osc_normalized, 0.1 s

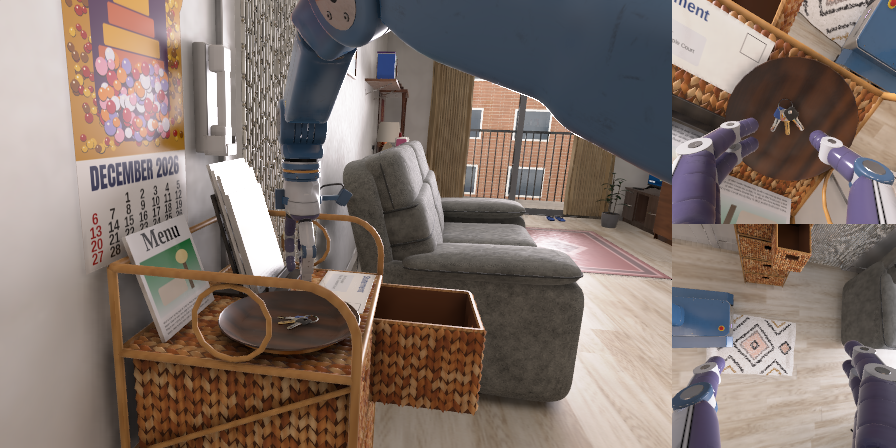R 544 -236 1224, 23 34 -91, 96 4 26, 126, tips 0 -75 146, 12 74 147, -12 74 147. L 538 588 903, 0 -2 -100, -91 -41 1, 56, tips 0 37 146, 12 -36 147, -12 -36 147. Camera -159 420 1139, 96 16 -22, 17 -99 3

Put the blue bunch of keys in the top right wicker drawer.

[0.000, 0.000, 0.000, 0.000, 0.000, 0.000, -1.00, 0.000, 0.000, 0.000, 0.000, 0.000, 0.000, 0.000, 0.000, 0.000, -0.009, 0.007, -0.062, 0.000, 0.000, 0.000, 0.11, 0.000, 0.000, 0.000, 0.000, 0.000, 0.000, 0.000, 0.000, 0.000]
